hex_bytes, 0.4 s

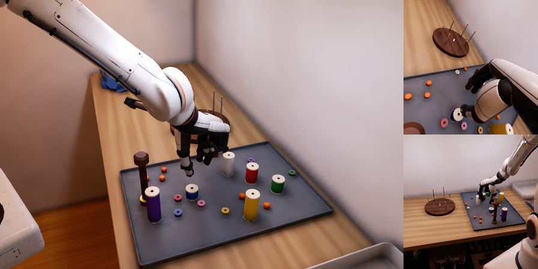R -9 511 676, 1 100 0, 54 -1 84, 43, tips 22 35 177, 33 99 178, 9 99 178, -14 57 94, -30 55 85. Base. Camera 603, 0 53 85, 100 -1 0

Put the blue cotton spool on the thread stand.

7A067C8B980B7FF71DAF6800800800800800800800800800800800800800800800800800800
